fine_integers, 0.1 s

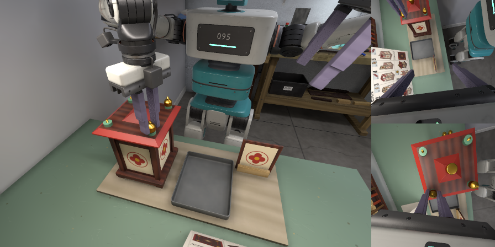R 553 -88 272, 0 0 -100, -96 27 0, 25. L 386 245 409, 2 -31 -95, -100 -8 0, 128. Base. Camera 840 122 552, -73 -28 -62, -37 93 1
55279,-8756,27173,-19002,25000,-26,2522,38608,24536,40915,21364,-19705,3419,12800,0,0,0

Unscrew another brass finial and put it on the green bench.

55282,-8767,27184,-18455,25402,-31,1922,38605,24543,40916,21364,-19705,3421,12800,0,1,-2
